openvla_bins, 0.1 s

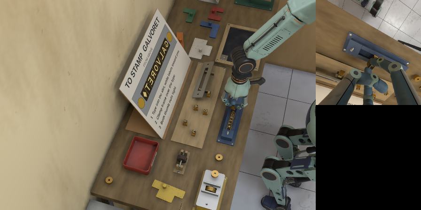R 295 -8 1655, 2 58 81, -35 77 -54, 22, tips 0 28 102, 13 7 146, -12 6 147. Base. Camera 1422, -2 -58 -81

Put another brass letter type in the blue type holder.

129 128 128 127 128 127 13 128 128 128 128 128 128 128 128 128 128 128 128
